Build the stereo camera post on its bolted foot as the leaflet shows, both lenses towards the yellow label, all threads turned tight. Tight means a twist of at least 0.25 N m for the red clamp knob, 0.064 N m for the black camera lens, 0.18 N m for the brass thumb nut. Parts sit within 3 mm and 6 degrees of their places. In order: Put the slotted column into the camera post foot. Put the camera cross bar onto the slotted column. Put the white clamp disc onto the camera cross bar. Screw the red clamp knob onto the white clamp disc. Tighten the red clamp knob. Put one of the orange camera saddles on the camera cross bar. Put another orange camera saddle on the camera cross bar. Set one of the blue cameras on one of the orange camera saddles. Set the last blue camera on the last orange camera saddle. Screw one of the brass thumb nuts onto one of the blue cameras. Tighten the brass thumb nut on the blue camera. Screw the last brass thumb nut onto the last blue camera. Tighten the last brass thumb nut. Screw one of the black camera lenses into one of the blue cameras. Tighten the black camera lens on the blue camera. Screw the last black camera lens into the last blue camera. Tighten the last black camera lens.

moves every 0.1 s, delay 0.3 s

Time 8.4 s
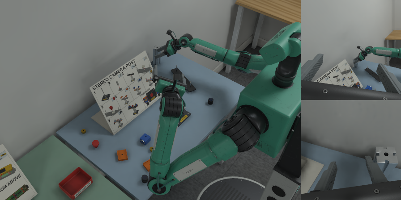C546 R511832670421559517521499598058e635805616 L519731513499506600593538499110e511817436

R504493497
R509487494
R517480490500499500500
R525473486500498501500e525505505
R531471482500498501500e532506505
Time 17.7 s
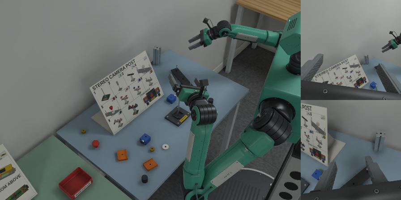C546 R554802654418557509510500599058e689794646 L532727498473507596590538523110e545813422

R465521530500508499500
R466523530500509499500
R467525528500509499500
R468527527500508500500
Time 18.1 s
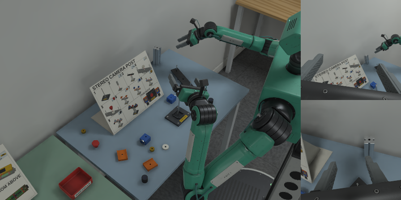C546 R538811668420558519523500597058e671802643 L533727498473507596590538523110e545813422

R470529526500508500500
R475530522500508499500
R479527517500507499500
R486520511500505500500
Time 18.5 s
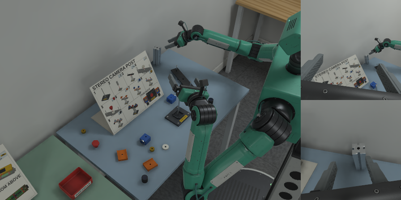C546 R524823681424559528534499594058e654806639 L532727498473507596590538523110e545813422

R493513505500503500500
R498506501
hold
hold
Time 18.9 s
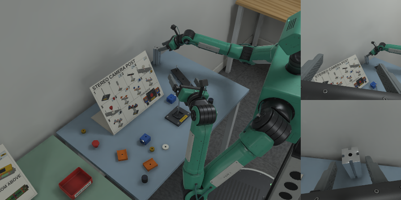C546 R517832687427559534541499591058e644808635 L532727498473507596590538523110e545813422

hold
hold
hold
R500499499
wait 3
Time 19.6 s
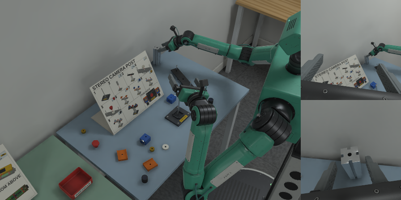C546 R517833687427559534542499591058e644808635 L533727498473507596590538523110e545813422

R496503502
R491508504
R484513506
R481517508
R483518507
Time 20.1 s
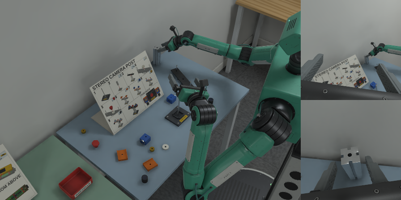C546 R515834688427559534542499591058e641808634 L533727498473507596590538523110e545813422

R488516504
R494511502
R499506501
hold
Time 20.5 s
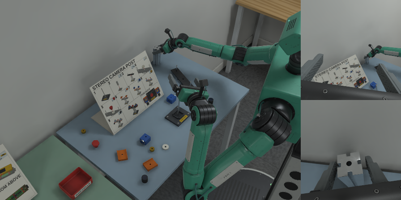C546 R507842691427559534541499591058e631805631 L532727498473507596590538523110e545813422

hold
R501499499500501500460
R501499499500501500460
R501499499500500500460
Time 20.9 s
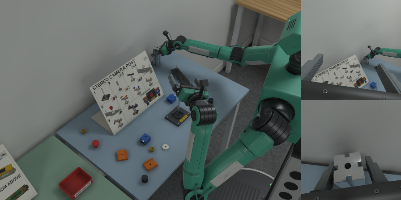C546 R506845692427559534542499591058e630805631 L533727498473507596590538523110e545813422

R501499500500500500490
R501499500500500500490
R501499499500500501490
hold
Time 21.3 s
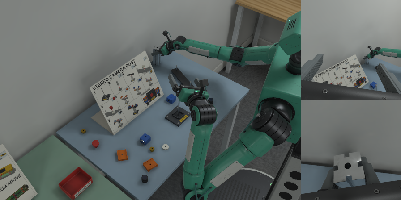C546 R506845692427559534542499591040e630805631 L533727498473507596590538523110e545813422

R501499499500500500500
hold
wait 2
R501495500
R502492500
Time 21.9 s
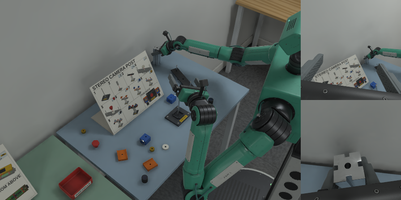C546 R506845692427559535542499591040e630806631 L532727498473507596590538523110e545813422

R506486499
R512482498
R523480498
R533483498
R540487498
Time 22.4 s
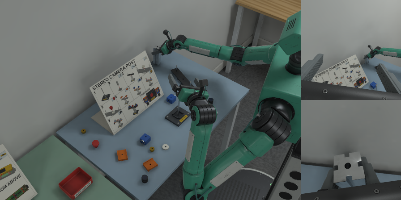C546 R508841692427559535542499591040e633806632 L532727498473507596590538523110e545813422

R545490498
R546493498
R547497497
R546502497
